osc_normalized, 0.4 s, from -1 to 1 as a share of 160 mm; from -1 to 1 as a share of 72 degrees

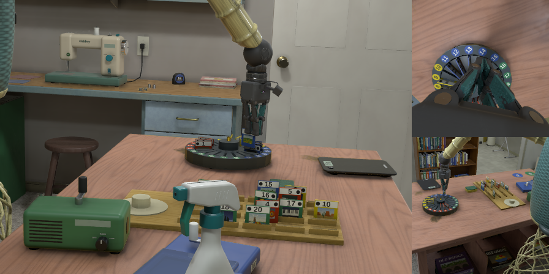R 892 -54 880, 0 0 -100, -93 -38 0, 2. Base. Camera -16 -1784 1271, 39 90 -21, 92 -39 4

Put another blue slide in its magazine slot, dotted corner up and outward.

[0.001, -0.004, -0.053, 0.000, 0.000, 0.000, 1.00, 0.000, 0.000, 0.000]
